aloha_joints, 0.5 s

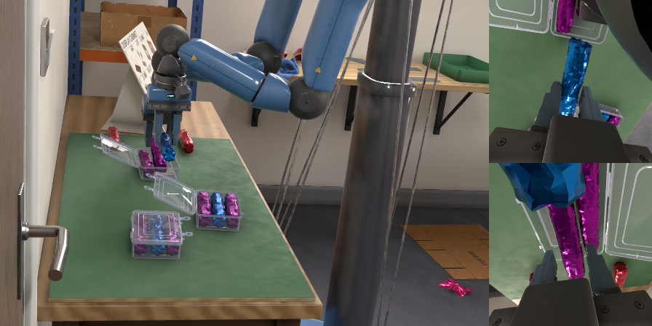R joints -33 10 89 -15 -107 -64, 437 -51 78, 2 -29 -96, 100 6 0, 42. L joints -16 4 109 0 -113 -71, 435 112 134, 0 0 -100, -100 -5 0, 28. Torso joints 765. Base. Camera 600 1750 639, -20 -93 -32, -98 18 10
[-0.282, 0.069, 1.897, 0.004, -1.966, -1.242, 0.30, -0.575, 0.182, 1.546, -0.268, -1.869, -1.120, 0.45, 0.765, 0.000, 0.000, 0.000]

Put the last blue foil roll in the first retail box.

[-0.257, 0.063, 1.906, 0.003, -1.969, -1.267, 0.27, -0.572, 0.183, 1.500, -0.265, -1.828, -1.110, 0.37, 0.765, 0.000, 0.000, 0.000]
